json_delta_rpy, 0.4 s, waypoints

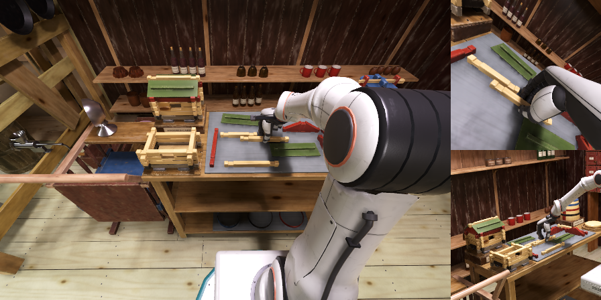R 641 -31 34, -1 0 -100, 100 2 -1, 13, tips 22 50 177, 33 84 178, 9 83 178, -14 58 83, -30 58 75. Base. Camera 20 156 634, 67 -1 -74, -1 -100 0

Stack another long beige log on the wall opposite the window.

{"arm": {"position": {"x": -0.2, "y": 0.3, "z": 21.6}, "rotation": {"roll": -0.2, "pitch": -0.2, "yaw": 0.0}, "grip": 0.00, "thumb": {"thumb_x": 1.8, "thumb_y": 18.9, "thumb_z": -5.9}, "index": {"index_x": -1.5, "index_y": -8.9, "index_z": -2.9}, "middle": {"middle_x": -0.5, "middle_y": -9.1, "middle_z": -3.7}, "ring": {"ring_x": -0.4, "ring_y": 2.3, "ring_z": -3.4}, "little": {"little_x": -0.3, "little_y": 1.5, "little_z": -3.1}}, "base": {"forward": 0.2, "left": -0.3, "turn_left": 0.0}}
